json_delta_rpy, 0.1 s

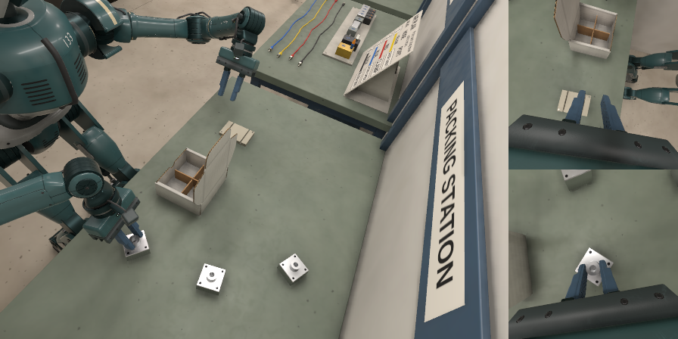R 502 -212 44, 35 4 -94, 11 -99 -1, 23. L 486 252 164, 1 -49 -87, -100 -1 0, 30. Base. Camera 803 -440 747, -16 62 -76, 89 43 16

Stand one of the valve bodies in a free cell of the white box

{"right": {"position": {"x": -0.1, "y": 1.6, "z": 7.0}, "grip": 0.00}}
